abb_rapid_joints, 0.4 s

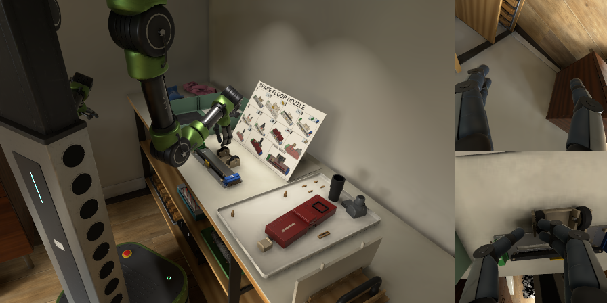R joints 5 3 104 34 -91 118, 506 -204 847, -2 -4 -100, -46 -89 5, 22, tips 0 -20 145, 12 19 146, -12 19 147. L joints 34 -23 128 -28 -110 -35, 282 427 853, 33 34 -88, -94 6 -33, 126, tips 0 75 145, 12 -74 147, -12 -74 147. Torso joints 638. Base. Camera -496 -797 1529, 74 41 -53, 50 -86 2
T_ROB_R: MoveAbsJ [5.2,3.1,104.4,34.2,-91.0,117.8], vmax, fine, tool0;
T_ROB_R: g_MoveTo 21.6;
T_ROB_R: Set_thumb [0.0,-19.5,144.8];
T_ROB_R: Set_index [11.5,19.1,146.2];
T_ROB_R: Set_middle [-11.5,19.3,146.9];
T_ROB_L: MoveAbsJ [33.6,-23.0,128.0,-28.3,-110.3,-35.1], vmax, fine, tool0;
T_ROB_L: g_MoveTo 126.1;
T_ROB_L: Set_thumb [0.0,75.2,145.4];
T_ROB_L: Set_index [11.5,-74.1,146.5];
T_ROB_L: Set_middle [-11.5,-74.1,146.5];
Set_torso [638.3];
Set_base [0.0,0.0,0.0];

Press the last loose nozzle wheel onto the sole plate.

T_ROB_R: MoveAbsJ [5.2,3.0,101.9,34.2,-88.9,116.4], vmax, fine, tool0;
T_ROB_R: g_MoveTo 23.7;
T_ROB_R: Set_thumb [0.0,-20.2,144.9];
T_ROB_R: Set_index [11.5,20.2,146.2];
T_ROB_R: Set_middle [-11.5,19.4,147.0];
T_ROB_L: MoveAbsJ [33.3,-22.8,127.8,-28.3,-110.5,-34.9], vmax, fine, tool0;
